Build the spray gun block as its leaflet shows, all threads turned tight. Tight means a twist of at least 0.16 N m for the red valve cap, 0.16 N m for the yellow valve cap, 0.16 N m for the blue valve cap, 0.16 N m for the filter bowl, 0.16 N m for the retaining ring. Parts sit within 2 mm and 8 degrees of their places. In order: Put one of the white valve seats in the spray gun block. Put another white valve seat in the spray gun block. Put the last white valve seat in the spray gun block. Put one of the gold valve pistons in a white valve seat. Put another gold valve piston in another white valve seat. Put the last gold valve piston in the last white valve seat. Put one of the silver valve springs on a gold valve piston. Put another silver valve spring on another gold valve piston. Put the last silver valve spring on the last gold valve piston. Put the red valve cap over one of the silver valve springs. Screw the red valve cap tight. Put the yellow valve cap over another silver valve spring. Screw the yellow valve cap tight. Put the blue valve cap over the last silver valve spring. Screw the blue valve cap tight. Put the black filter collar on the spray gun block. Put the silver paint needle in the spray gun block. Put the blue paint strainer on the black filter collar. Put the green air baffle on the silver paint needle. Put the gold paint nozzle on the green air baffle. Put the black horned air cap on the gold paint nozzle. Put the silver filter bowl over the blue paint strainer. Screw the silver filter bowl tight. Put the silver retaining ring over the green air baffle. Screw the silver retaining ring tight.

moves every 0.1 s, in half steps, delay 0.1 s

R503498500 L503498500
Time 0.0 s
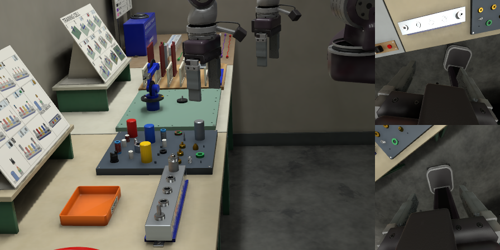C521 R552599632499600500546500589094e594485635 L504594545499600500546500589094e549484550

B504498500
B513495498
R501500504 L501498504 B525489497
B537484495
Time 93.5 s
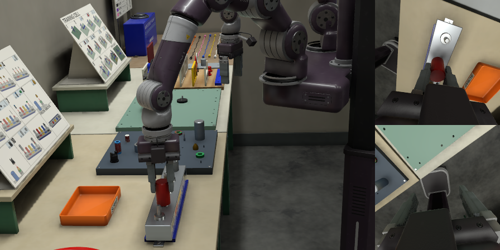C521 R529629695500600501550500587094e567513689 L475648529499600499400500508031e509537558

L501500501503606497500
L501500501503606497500
L501500501503608497500
L501500501503606497500
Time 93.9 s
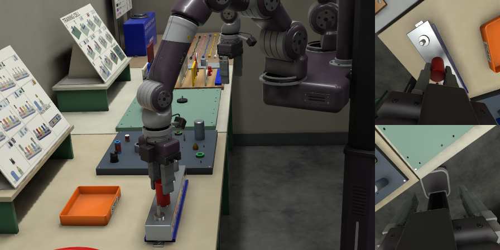C521 R529629695500600501550500587094e567513689 L475648529499600500436500577031e509537558

L501500501501606499500
L501500501501608499500
L501498501501608499500
L501498501501608499500
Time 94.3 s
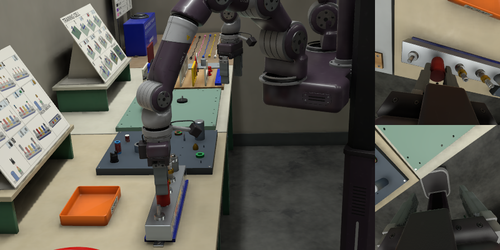C521 R529629695500600501550500587094e567513689 L475648529500600500510500600031e509538558

L501498501501606499500
L501498501503606497500
L501498501503608497500
L501498501503608497500
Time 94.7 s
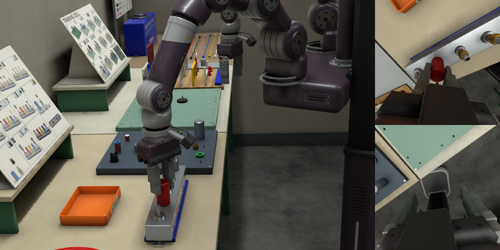C521 R529629695500600501550500587094e567513689 L475648529500600500584500554031e509538558

L501498501503606497500
L501498501503606497500
L501498501503604497500
L501498501503586497500
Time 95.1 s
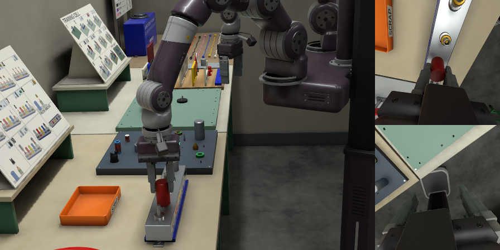C521 R529629695500600501550500587094e567513689 L475648529500600500599500489031e509538558

L501498501503562497500
L501498501501534499500
hold
hold
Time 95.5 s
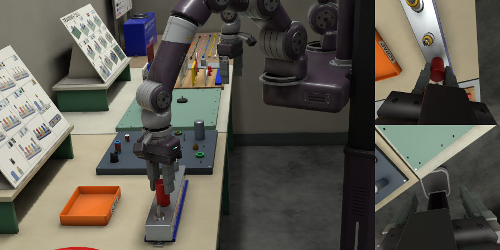C521 R529629695500600501550500587094e567513689 L475648529500600500583500444031e509538558

hold
L501498501501500499510
L501498501500500497509
hold
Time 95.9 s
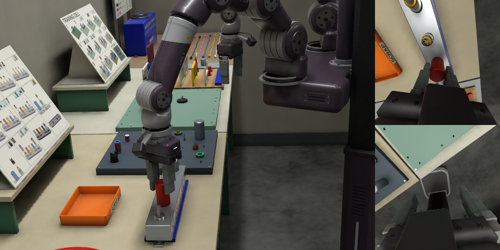C521 R529629695500600501550500587094e567513689 L475648529500600500582500443041e509538558

hold
L503498500500484500500
L503498500500454500500
L503498500500426500500
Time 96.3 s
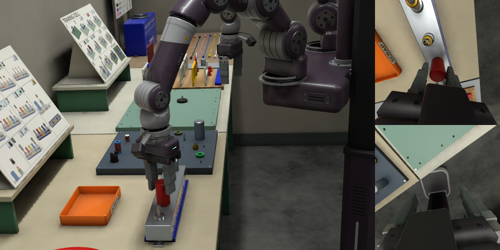C521 R529629695500600501550500587094e567513689 L475648529501600500585499447040e509538558

L503498500499408501500
L503498500497400500500
L503496503499396499500
L503496503500394500500
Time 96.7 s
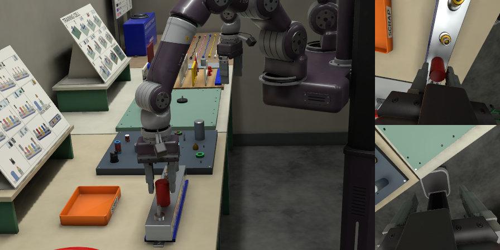C521 R529629695500600501550500587094e567513689 L475648528501600500600499506040e509538558

L501498501499396501500
L503498500497396500500
L503498500499396499500
L501498501499396499500
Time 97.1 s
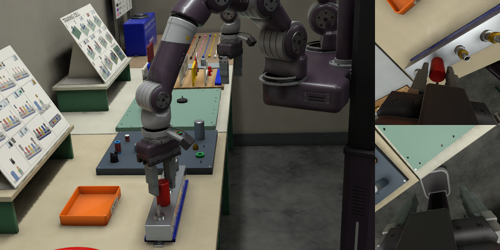C521 R529629695500600501550500587094e567513689 L475648529500600500567500575040e509538558

L501498501500396500500
L501498501500394500500
L503498500499396499500
L503498500497396500500
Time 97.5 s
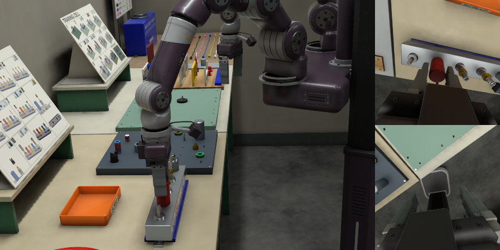C521 R529629695500600501550500587094e567513689 L475648529500600501486499599040e509538558

L503498500497396500500
L504498502500396500500
L501498501500394500500
L501498501497394500500
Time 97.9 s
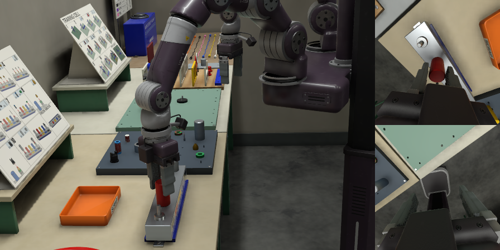C521 R529629695500600501550500587094e567513689 L475648529500600500421500562040e509538558

L501496501497396500500
L504496502499396501500
L503498500499394501500
L503498500500396500500
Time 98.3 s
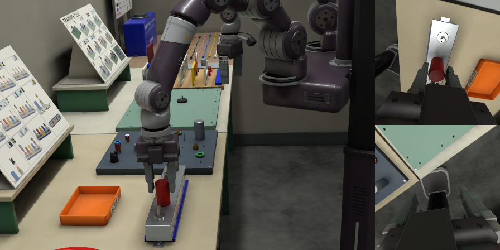C521 R529629695500600501550500587094e567513689 L475648529500600500400500498040e509538558

L501498501500396500500
L503498500499406499500
L503498500497428500500
L501498501499456501500
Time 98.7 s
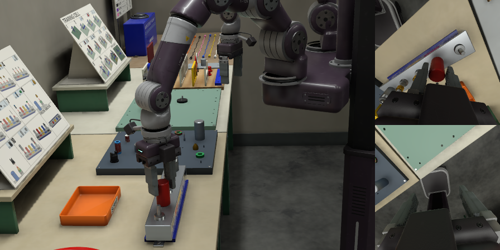C521 R529629695500600501550500587094e567513689 L475648528501600500428501431040e509538558

L503498503500480500500
hold
hold
L503498500499500501460
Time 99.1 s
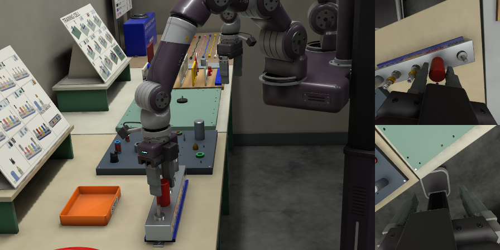C521 R529629695500600501550500587094e567513689 L475648529501600500444501417040e509538558

hold
L501496501
hold
L501496501500516500500
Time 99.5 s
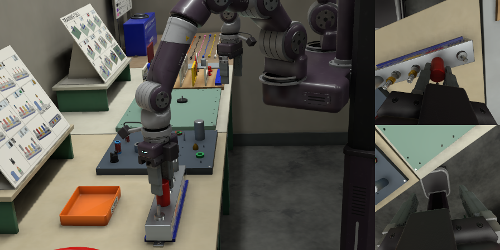C521 R529629695500600501550500587094e567513689 L475648529501600500444500417031e509538558

L501496501501546501500
L501496501501574501500
L501496501503592500500
L501496501503600500500
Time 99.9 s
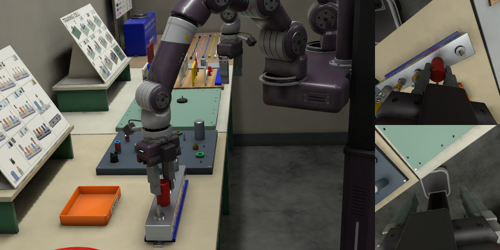C521 R529629695500600501550500587094e567513689 L475648529501600499421500438031e509538558

L501496501503602500500
L501496501503604500500
L501496501504604499500
L501496501504604499500
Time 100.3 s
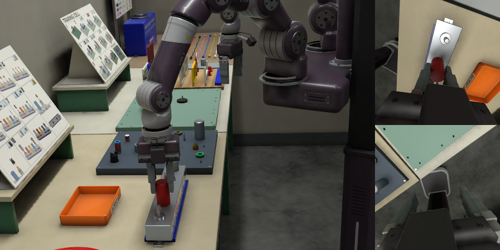C521 R529629695500600501550500587094e567513689 L475648529500600499400500509031e509538558

L501496501504604499500
L501496501503604497500
L501496501501604499500
L501496501501606499500
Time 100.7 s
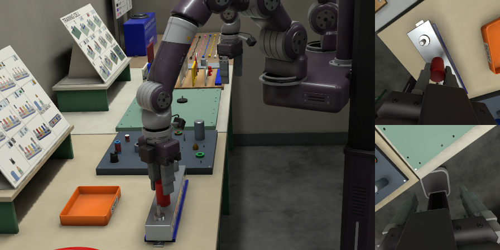C521 R529629695500600501550500587094e567513689 L475648529500600500435500576031e510538558

L501496501501604499500
L501496501501602499500
L501496501503604497500
L501496501503604497500
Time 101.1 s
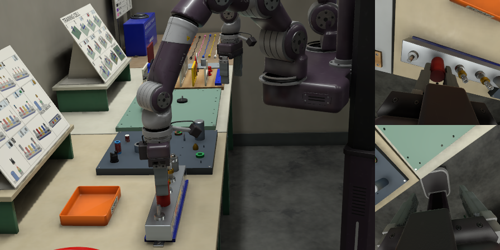C521 R529629695500600501550500587094e567513689 L475648529500600499506501600031e510538558

L501496501504604499500
L501496501504604499500
L501494501504604499500
L501494501504604499500
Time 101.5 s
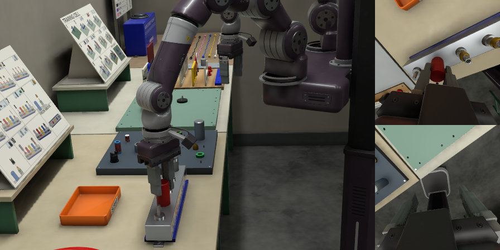C521 R529629695500600501550500587094e567513689 L475648529500600500574500567031e509538558

L501494501503604497500
L501494501503606497500
L501494501503604497500
L501494501503594497500
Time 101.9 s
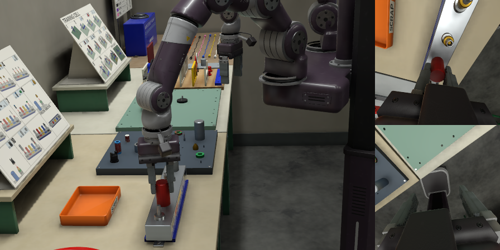C521 R529629695500600501550500587094e567513689 L475648529500600499600500497031e509538558

L501494501503572497500
L501494501501546499500
L501494501501520499500
hold
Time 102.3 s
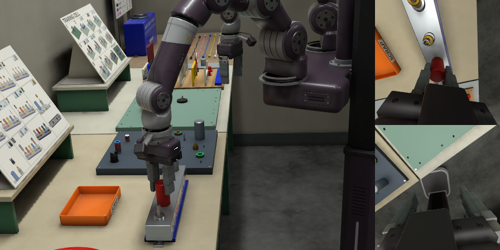C521 R529629695500600501550500587094e567513689 L475648529500600500583500444031e509538558

hold
L501494501501500499510
L501494501501500499509
L504496502501494499500
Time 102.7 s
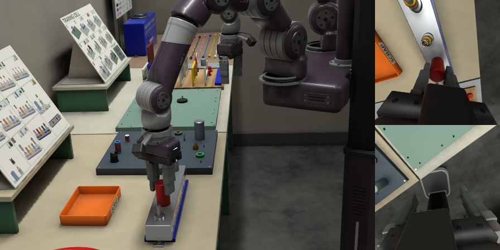C521 R529629695500600501550500587094e567513689 L475648528500600500582500443041e509538558

L504500502501470499500
L504500502499440499500
L503498500499416499500
L501496501499404499500
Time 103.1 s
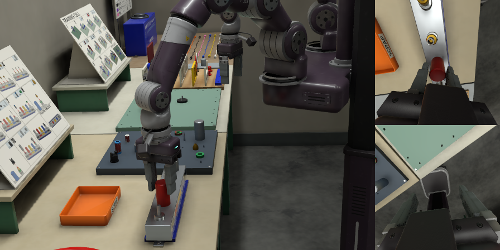C521 R529629695500600501550500587094e567513689 L475648529501600500593499463040e509538558

L501498501497398500500
L501498501497396500500
L503498500499394501500
L503498500500396500500
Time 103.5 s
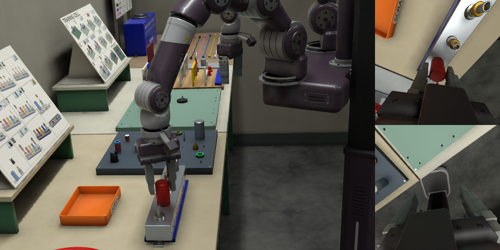C521 R529629695500600501550500587094e567513689 L475648529501600500594499535040e509538558

L504498502500398500500
L501496501499396499500
L501496501499394499500
L501498501497396500500
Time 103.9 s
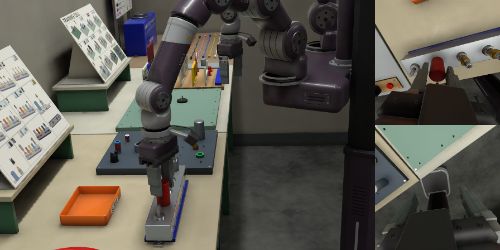C521 R529629695500600501550500587094e567513689 L475648529500600501542499591040e509538558

L503498500497396500500
L503498500500396500500
L503498500500396500500
L503498500497396500500
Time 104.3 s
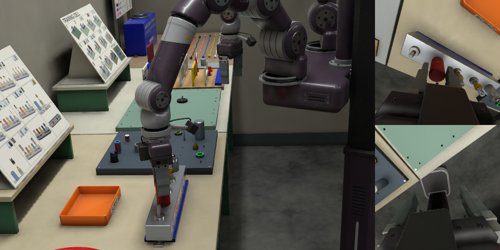C521 R529629695500600501550500587094e567513689 L475648529500600500467500595040e509538558

L501498501497394500500
L503498503500396500500
L503498503500396500500
L503498500497396500500
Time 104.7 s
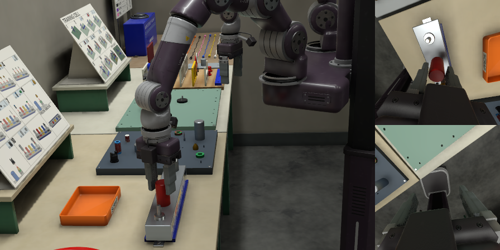C521 R529629695500600501550500587094e567513689 L475648529501600500411500545040e509538558

L503498500497398500500
L503496500499396501500
L503496500499396501500
L501498501500400500500
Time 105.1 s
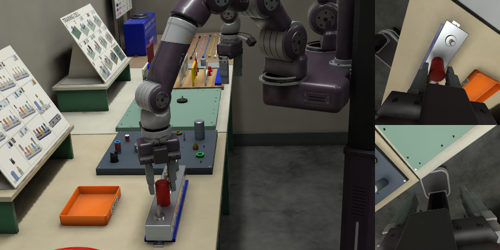C521 R529629695500600501550500587094e567513689 L475648528501600500405500469040e510538558

L501498501500418500500
L503498500499442499500
L503498500497468500500
L501498501499490501500
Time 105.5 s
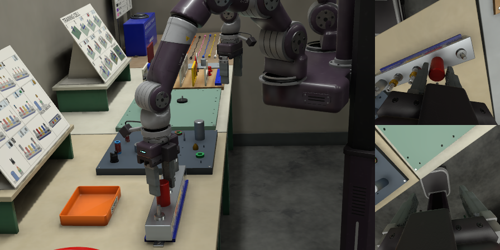C521 R529629695500600501550500587094e567513689 L475648528501600500440501420040e509538558

hold
L504498502500500500460
L503498500500500500500
hold
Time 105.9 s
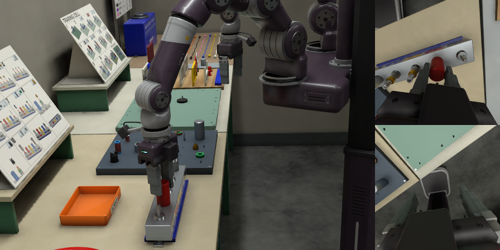C521 R529629695500600501550500587094e567513689 L475648529501600500444500417031e509538558

hold
L503498500500506500500
L503498500500530500500
L503498500501560501500
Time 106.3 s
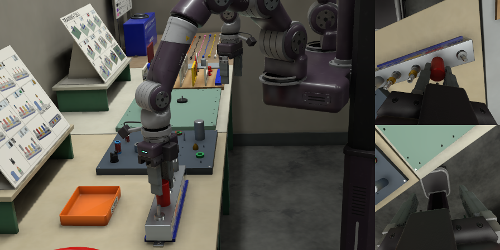C521 R529629695500600501550500587094e567513689 L475648529501600500436500423031e509538558

L503498500503584500500
L503498500503598500500
L503498500503604500500
L503498500503604500500
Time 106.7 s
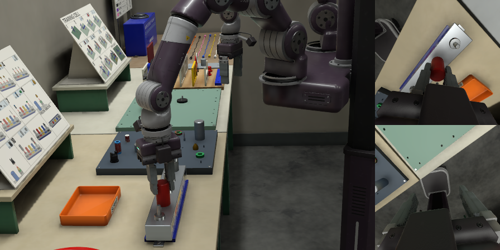C521 R529629695500600500550500587094e567513689 L475648529500600499404500471031e510538558

L500498500503604500500
L500498500504606499500
L500498500504604499500
L500496500501604499500
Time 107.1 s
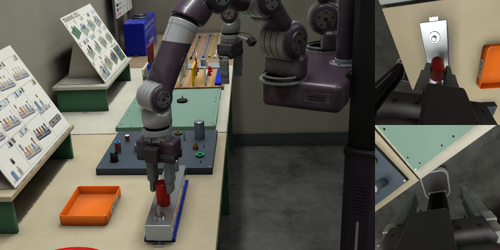C521 R529629695500600501550500587094e567513689 L475648529500600500411500546031e510538558

L500496500501604499500
L500496500501604499500
L500496500501604499500
L500496500503604500500
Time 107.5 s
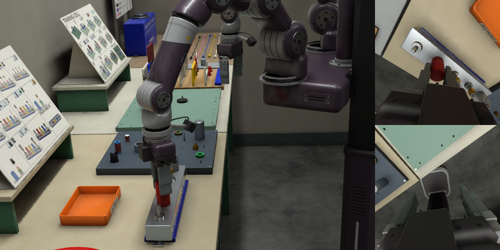C521 R529629695500600501550500587094e567513689 L475648529500600500468500595031e510538558

L500496500503606500500
L500496500501604499500
L501496501504606499500
L501496501504604499500
